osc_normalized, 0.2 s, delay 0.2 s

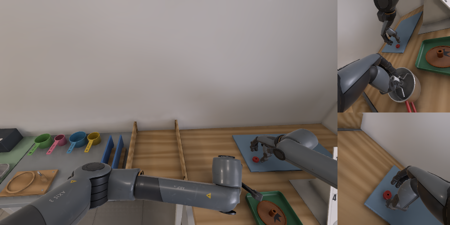R 655 -360 65, 1 0 -100, 97 23 1, 46, tips 16 16 124, 26 78 125, 6 78 125, -13 40 67. L 484 -186 92, 2 -1 -100, -87 49 -2, 9, tips 17 -33 123, 24 -57 125, 6 -58 124, -14 -43 57. Base. Camera 137 9 650, 81 8 -59, 10 -99 0

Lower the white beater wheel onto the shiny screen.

[0.000, 0.000, 0.000, 0.000, 0.000, 0.000, 0.05, 0.000, 0.000, 0.000, 0.000, 0.000, 0.000, 0.000, 0.000, 0.000, 0.000, 0.000, 0.000, 0.005, 0.014, -0.008, 0.000, 0.000, 0.000, 1.00, 0.000, 0.000, 0.000, 0.000, 0.000, 0.000, 0.000, 0.000, 0.000, 0.000, 0.000, 0.000, 0.000, 0.000, 0.000]
